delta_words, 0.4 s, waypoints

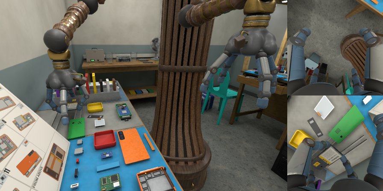R -323 296 567, 0 100 0, -94 0 -34, 52, tips 0 -36 177, 138 0 161, -1 36 178, -139 0 163. L 312 148 444, 0 100 0, -100 0 2, 195, tips 0 110 179, 110 0 179, 0 -110 179, -110 0 179. Base. Camera 362, 1 37 93, 100 -2 0

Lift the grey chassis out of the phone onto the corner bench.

R left 64 down 33 near 21 tipnear 1 cw 1 tipright 1 close 15t500535479i501500500m500449464r499500499 L away 1 B500500500
